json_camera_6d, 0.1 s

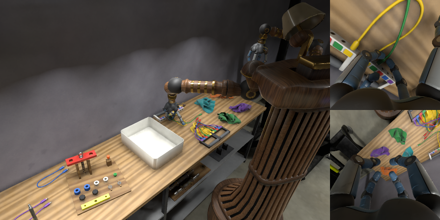R 748 -379 1849, -5 84 54, -78 -37 50, 44, tips 0 -32 178, 31 0 179, 0 31 178, -32 0 179. L 56 75 2011, -2 82 57, 69 42 -58, 163, tips 0 148 155, 14 1 177, 0 -34 132, -17 2 177. Base. Camera 1170, 5 -84 -54
{"right": {"position": [0.748, -0.379, 1.849], "rotation": [-0.618, 0.398, -0.678, -0.784, -0.373, 0.496], "gripper": 0.044, "thumb": [0.000, -0.032, 0.178], "index": [0.031, 0.000, 0.179], "middle": [0.000, 0.031, 0.178], "ring": [-0.032, 0.000, 0.179]}, "left": {"position": [0.056, 0.075, 2.011], "rotation": [0.719, -0.387, 0.577, 0.694, 0.421, -0.584], "gripper": 0.163, "thumb": [0.000, 0.148, 0.155], "index": [0.014, 0.001, 0.177], "middle": [0.000, -0.034, 0.132], "ring": [-0.017, 0.002, 0.177]}, "base": [0.000, 0.000, 0.000]}

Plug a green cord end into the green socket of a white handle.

{"right": {"position": [0.748, -0.379, 1.848], "rotation": [-0.618, 0.398, -0.678, -0.784, -0.373, 0.495], "gripper": 0.044, "thumb": [0.000, -0.032, 0.178], "index": [0.031, 0.000, 0.179], "middle": [0.000, 0.031, 0.178], "ring": [-0.032, 0.000, 0.179]}, "left": {"position": [0.056, 0.076, 2.011], "rotation": [0.719, -0.387, 0.577, 0.695, 0.419, -0.585], "gripper": 0.163, "thumb": [0.000, 0.148, 0.155], "index": [0.023, -0.010, 0.178], "middle": [0.000, -0.034, 0.133], "ring": [-0.017, 0.002, 0.177]}, "base": [0.000, 0.000, 0.000]}
